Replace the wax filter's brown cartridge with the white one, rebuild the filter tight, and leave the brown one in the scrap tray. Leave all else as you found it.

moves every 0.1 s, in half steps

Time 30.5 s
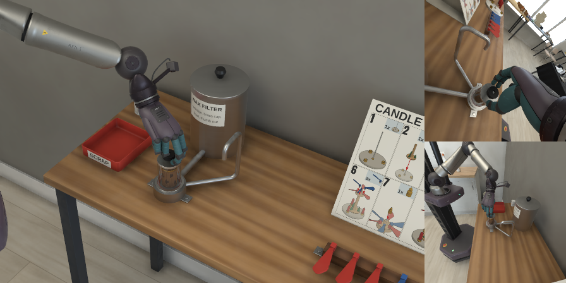C540 R482755535500600501559501419040t515519624i524574625m506575625r490540566l479539560e379672553

R499500498498662501500
R499502496499662502500
R498502494499658502500
R498502494501636504500
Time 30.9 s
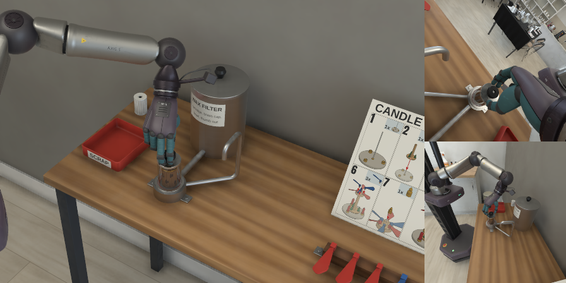C540 R482755535502600500475500403040t515519624i524574625m506575625r490540566l479539560e395689558

R498500494501608504500
R498500494501570504500
hold
hold
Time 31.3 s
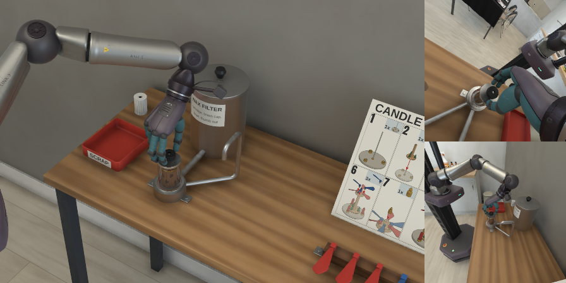C540 R482755535500600499441500419040t515519624i524574625m506575625r490540566l479539560e408692555

hold
hold
hold
Rt500505500i500496500m500496500
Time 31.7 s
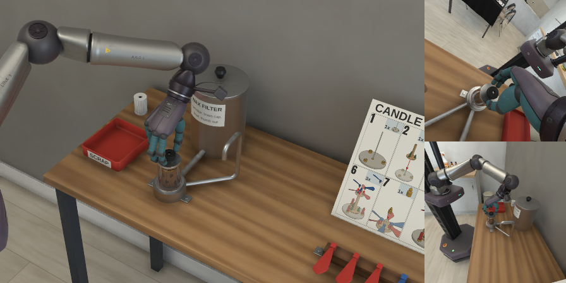C540 R482756535500600499440500420040t515519624i524574625m506575625r490540566l479539560e409692554

R499498498502498499500
Rt500505500i500496500m500496500e499506502
R499498498500496500500t500505500i500496500m500496500
Rt500504500i500496500m500496500
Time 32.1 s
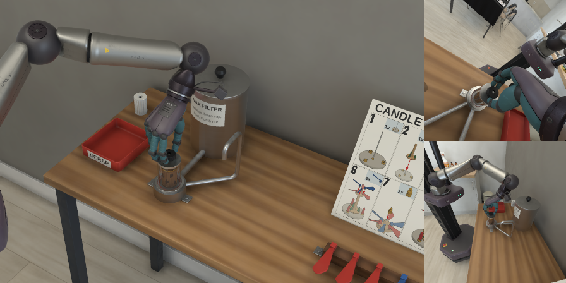C540 R482755535500600500441500419029t515525625i524569625m506569625r490540566l479539560e409693555

R499498496500494500500t500501500i500496500m500496500
R499500496500476500500t500499500i500501500m500496500
R499500496500452500500i500501500m500498500
R498500499500412500500t500507499i499498500l500500499
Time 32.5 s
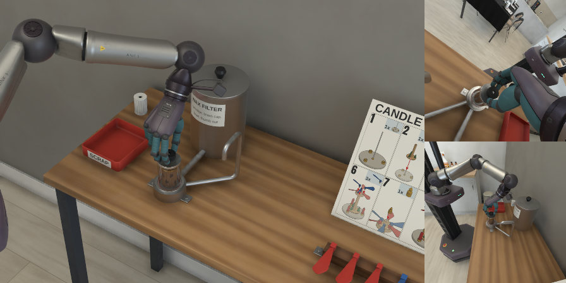C540 R482756535500600500455500411028t515524625i524569625m506566625r490540566l479539560e406692556

R499498498500378500500t500512497i499495499m500498499r500500497l500500497e386462523
R498496499500354500500t500507498i500496499m500499499
R499496496499344498500t500507498i500496499m500497498r500500497
R497496497499340498500t500508498m500496498r500500497l501501498
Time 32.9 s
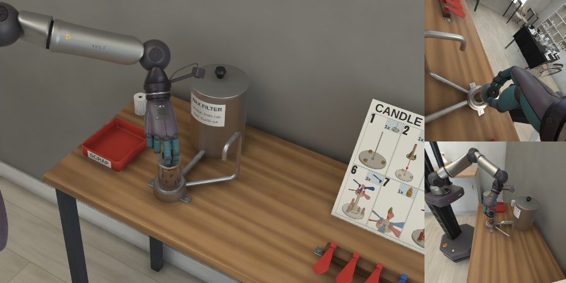C540 R482756535499600501530501405026t515526624i524567625m506567625r490540563l479539557e388684558

R497496497499340498500t500509498i499495499m500495499l501501498
R497498497497340497500t500511498m500495499r500500497l501501498
R497498497499344496500t500512498i499494499r500500497l500500498
R498498499499368496500t500513497m500495498l500500498
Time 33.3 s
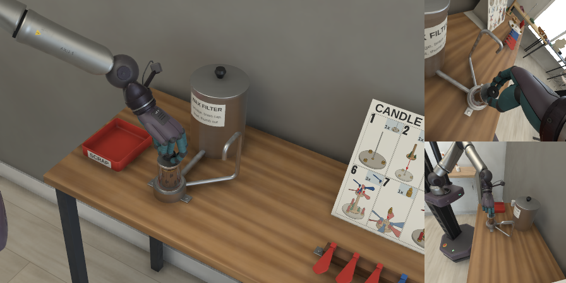C540 R482756535498600500592502462025t516527625i524567625m506566625r491540559l479540554e379662544

R498498499501396496500r500501497l500500498
R498498499501418498500l500501498
R498498499501428498500e565436368
R498498499502432499500
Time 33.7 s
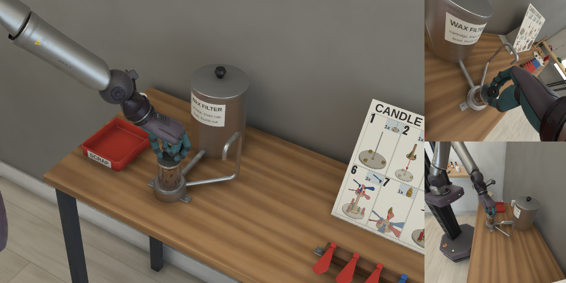C540 R482756535499600500600501509024t515528624i524567626m506566625r491541557l479541552e389646521

R498498499502438499500i499493498r499501499l500501499e566464372
R497496497502442499500
R497496497500444500500
R497496497500446500500r500502499e557494391
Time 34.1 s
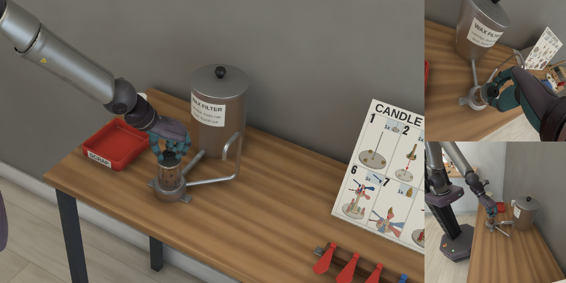C540 R482756534500600499591500541024t515528624i524568625m506567625r490542556l478542551e399641501

R498496499502446499500e552500403
R498498499502442501500
R499498498502428501500e558518403
R499496498502412501500
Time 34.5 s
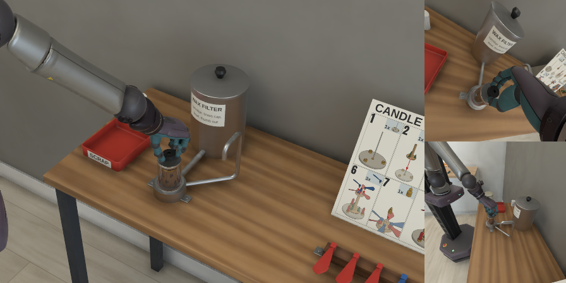C540 R482756534500600498572501569024t515528624i524568625m506567625r490543555l478542551e407641487

R499496498502394501500
R499496498505374503500
R499496498503358503500
R499496498502346501500
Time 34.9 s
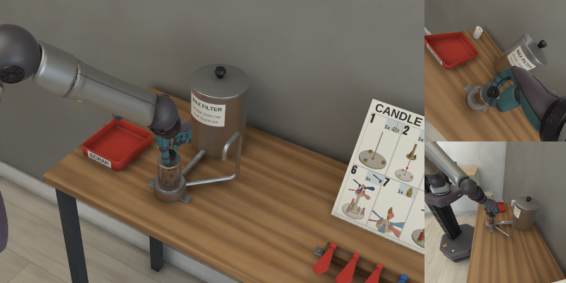C540 R482756535500600499511501599025t514527624i524567625m506566625r490543555l478542551e420649473

R497498497502342501500
R497498497502340501500
R499498496501340502500
R499498496499340502500
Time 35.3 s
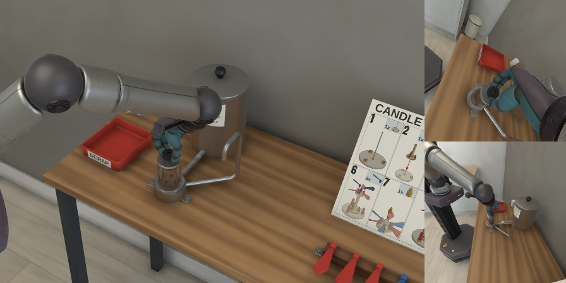C540 R482756535501600500438500579025t514527624i524566625m506566625r490543555l478542551e436663473

R498498499498348501500t503513497
R498498499498370501500
R498498499499402502500
R497498497499440502500
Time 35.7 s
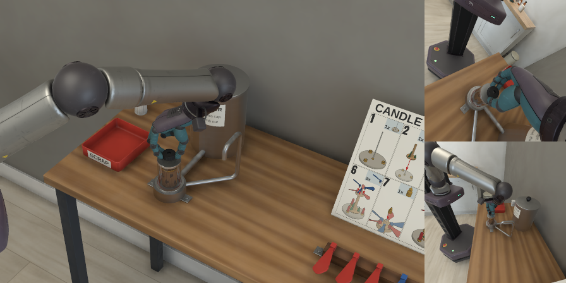C540 R482755535501600501401501515025t516527624i524566625m506566625r490543555l478542551e445673483

hold
hold
hold
hold
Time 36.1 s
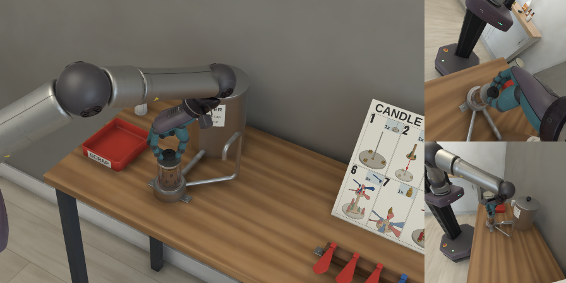C540 R482755535500600500400500501025t516527624i524566625m506566625r490543555l478542551e446675486

Rt501512497i499495499m500496499
R499498496500506500500t500505499i500498500m500498500
R499498496500526500500t500499500i500501500m500501500
R499498496500554500500t500497500i500503500m500503500
R497498497500592500500t501496500i500505500m500505500
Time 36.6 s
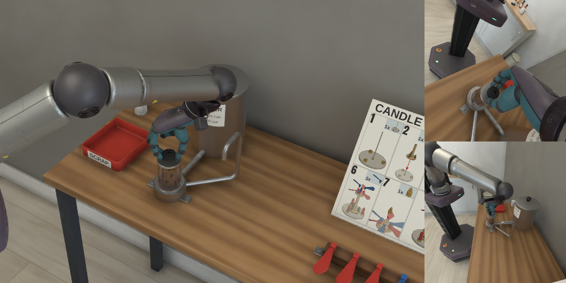C540 R482755535500600500402500517029t515524624i524568625m506568625r490543555l478542551e445674484

R497498497500626500500t501493500i500507500m500507500r500499502l500499501
R497498497500648500500t500495500i500505500r500498506l501498505e440424432
R499498498500658500500m501503500r500498504l500499504
R499496498502664499500r500497504l501498504
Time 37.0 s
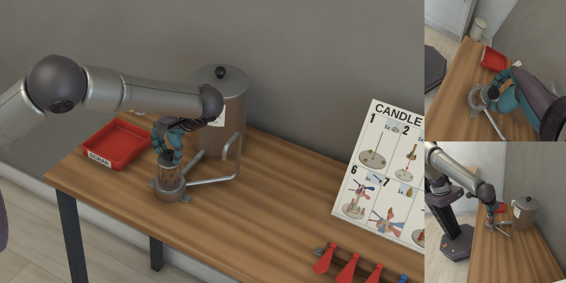C540 R482756535500600499442501581040t515519624i524574625m506574625r490541560l478540555e437664474

R499498498502664499500r500498504l501498503
R499498496502666499500l501499503
R498498494502662499500
R500498492502648499500r500500502l500500501
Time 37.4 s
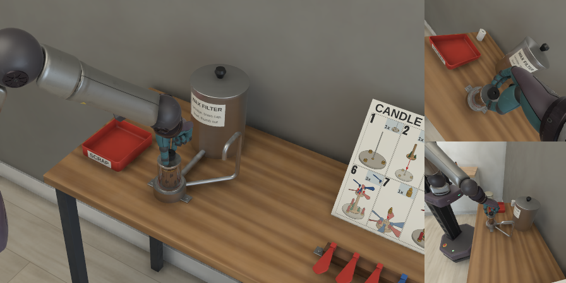C540 R482755535499600499526501597041t515518624i524574625m507574625r490539564l479539558e421650472

R498498492501632498500l500500501
R498498494501618498500l500500501
R499498496501596498500r500501501
R499496498501578498500e439478594
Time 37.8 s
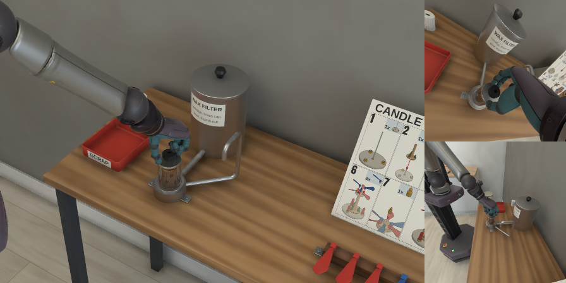C540 R481756535499600500577501564041t515518624i524574625m507574625r490540566l479539559e409642484

R501494498501564498500
R499494498501558498500
R500494500499554498500e442502605
R500496500499554498500
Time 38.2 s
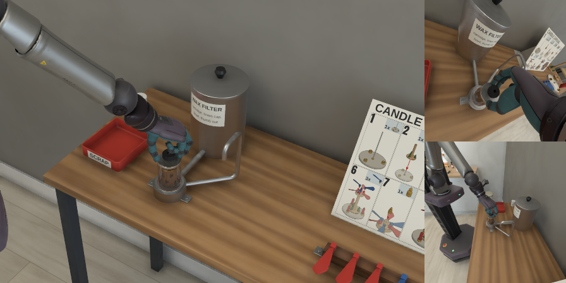C540 R481756535499600500593501536041t515518624i524574625m507574625r490540566l479539559e400641500

R499496498499556498500
R499496498499560498500e431532625
R500494500499564498500
R500494500499566498500
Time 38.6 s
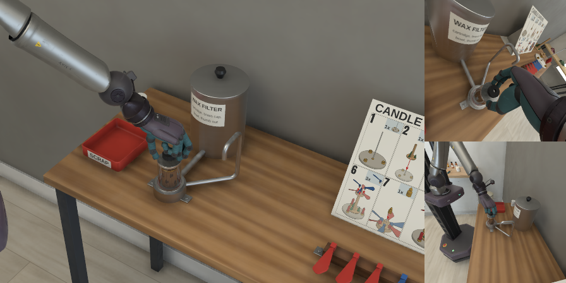C540 R481756534499600500600501503041t515518624i524574625m507574625r490540566l479539559e390645519

R500494500499570498500e431568625
R502494499499594498500
R502494499499622498500
R501494502499646498500
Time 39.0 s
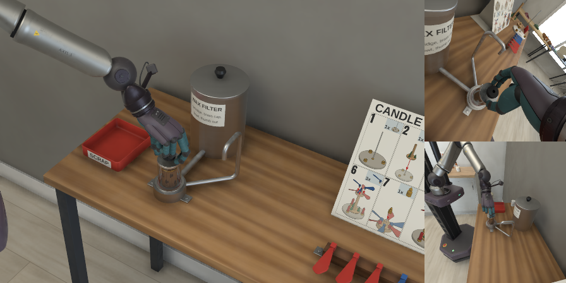C540 R482756534499600500587501451041t515518624i524574625m507574625r490540566l479539559e380659541

R499494502499656496500
R498498501499660498500
R499502498500660500500
R499504496501662502500
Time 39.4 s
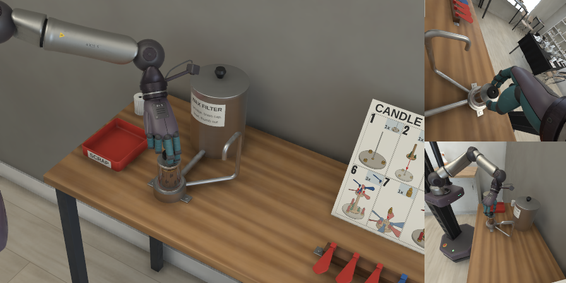C540 R482755535501600501519501402041t515518624i524574625m507574625r490540566l479539559e385682558

R499502496499658502500
R498502494499638504500
R498500494501608504500
R498500494501570504500
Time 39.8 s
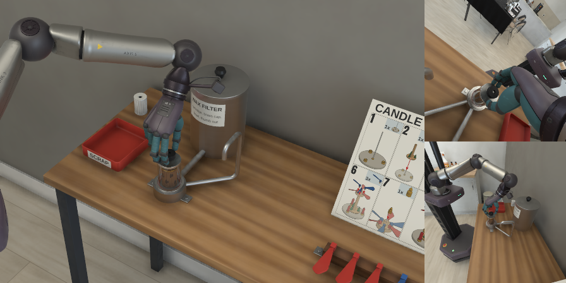C540 R482755535501600499449500414041t515518624i524574625m507574625r490540566l479539559e404692556

hold
hold
hold
hold
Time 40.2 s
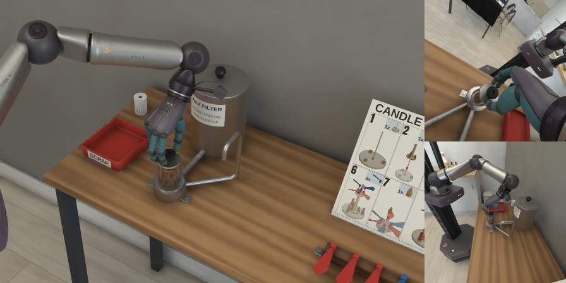C540 R482755535500600499440499420041t515518624i524574625m507574625r490540566l479539559e409693554

hold
Rt500505500i500495500m500496500
R499498498502498499500
Rt500505500i500495500m500496500
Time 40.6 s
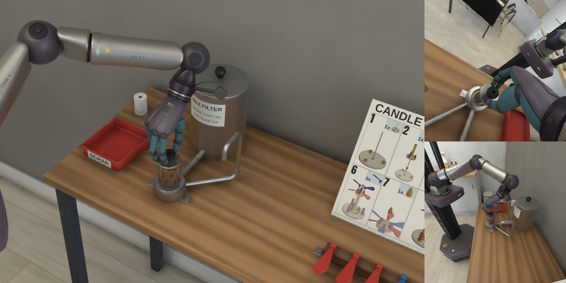C540 R482755535500600500440500420033t515523625i524570625m507571625r490540566l479539559e409693554

R499498498500496500500t500505500i500495500m500496500
R499500496t500504500i500495500m500496500
R499500496500494500500t500505500i500495500m500496500
R499500496500476500500t499500500i500500499m500495500
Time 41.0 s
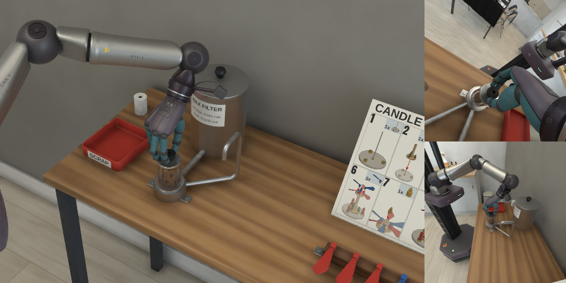C540 R482755535500600500442500418027t515525625i524567626m506567625r490540566l479539559e409692554

R499498498500452500500t500504499i500498499m500499500e457494516
R499500498500412500500t500509498i499495499m500498499r500500498l500500499
R498498499502378499500t500511497r500500497l501500497
R498498499500354500500t500511497i499494499m500496498e367444514
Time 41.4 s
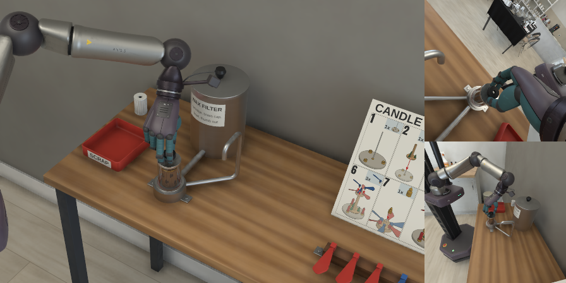C540 R482755535500600501487501401025t515527624i524567626m506567625r490540564l479539557e398689557

R497498497499344498500t501511497i499493498m500495498r500500497l501501497
R497498497498340499500t501512497i499492498m500494498r500500497l501500497
R497498497498338499500l500500498
R497498497498338499500r500500497l500500498
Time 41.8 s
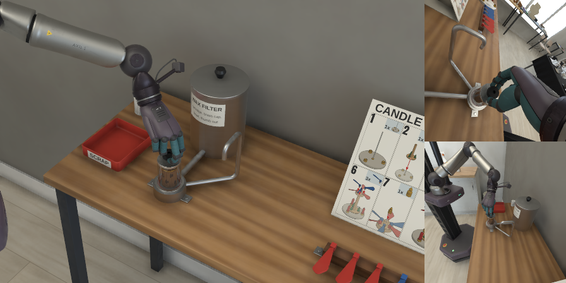C540 R482755535499600501568502427025t516527624i524566625m506566625r491540560l479539554e380675554

R497500497499344498500t500513497l500501498
R495500497499368496500
R496498499501396496500m500496499r499501498l500501498
R496498499501416496500
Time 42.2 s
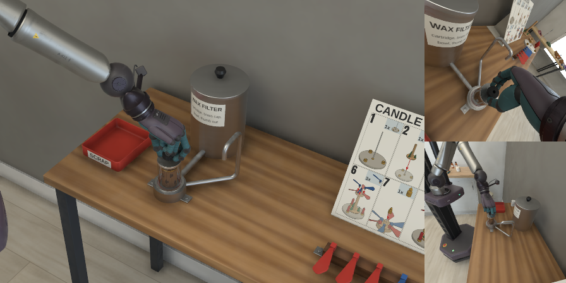C540 R482756535499600500599501489024t516527624i524566625m506566625r490540558l479540552e384651532

R496498499501426498500e567436365
R497498497502432499500t499512497r500501499l500501499
R497498497502438499500
R497498497502442499500e565474376
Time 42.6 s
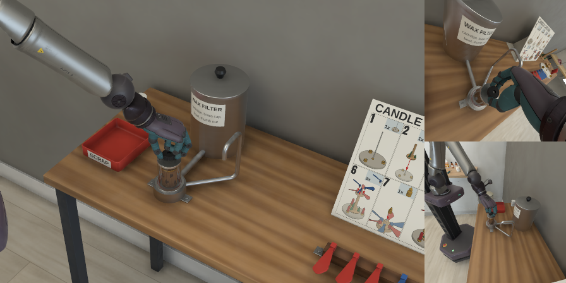C540 R482756535500600500597501526024t515527624i524566626m506567625r490541557l478541551e394642511

R497498497502444499500m500494498r500502499
R497498497500446500500
R497498497500446500500e551502399
R497498497500442500500e551508407
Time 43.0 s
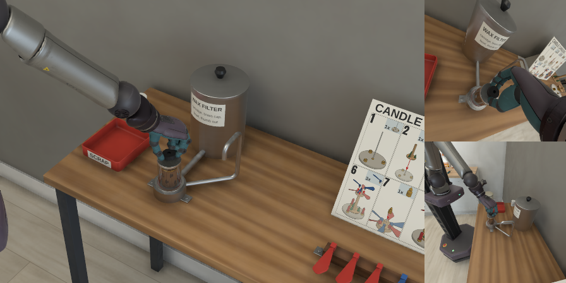C540 R482755535500600499585500553024t515527624i524567626m506567625r490543556l478541551e403640494

R497500497502426501500e558518403
R499498496502410501500
R499498496504394501500
R499498498504376501500t502511497
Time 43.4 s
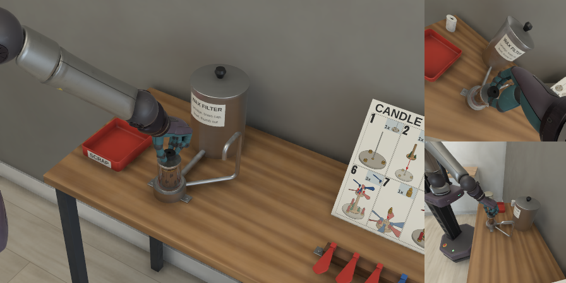C540 R482755535500600499549501587024t514527624i524566626m506567625r490543556l478541551e412644479

R499498498502358501500
R499498498502346501500
R499498496501340502500
R498498494501340502500
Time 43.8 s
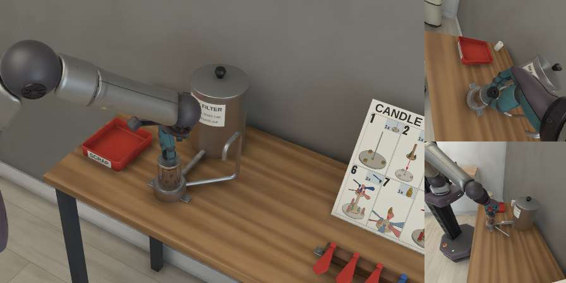C540 R482755535501600500467501595025t515526624i524565625m506566625r490543556l478541551e428655472

R498498494501340502500
R498500494499340502500
R499500496499348502500
R499498496499370502500i499495499m500497499
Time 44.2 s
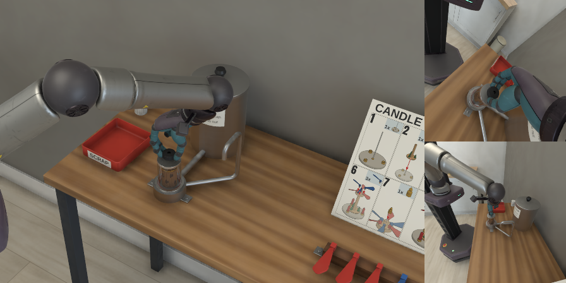C540 R482755535501600501407501536024t515526624i524565625m506566625r490543556l478541551e442669479

R499498496499402502500t501513497m500496499
R499498498498440501500i499494498
Rt501512497
Rt501509498i499495499m500497499
